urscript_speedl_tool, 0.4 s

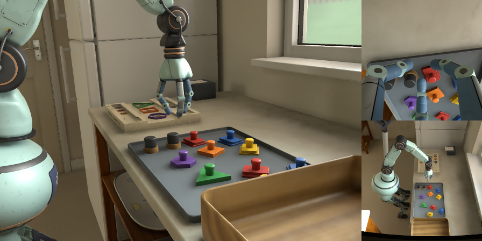R -21 232 988, 0 100 -3, 96 -1 -27, 35, tips 0 -25 147, 22 13 147, -23 13 147. Base. Camera 321, -1 26 97, 100 5 0

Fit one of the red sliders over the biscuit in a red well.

speedl(in_tool([-0.096, 0.119, 0.023, 0.04, 0.05, -0.38]), a=5)
rq_move(192)
set_thumb([0.000, 0.000, 0.000])
set_index([0.000, 0.000, 0.000])
set_middle([0.000, 0.000, 0.000])
set_base([0.000, 0.000, 0.000])
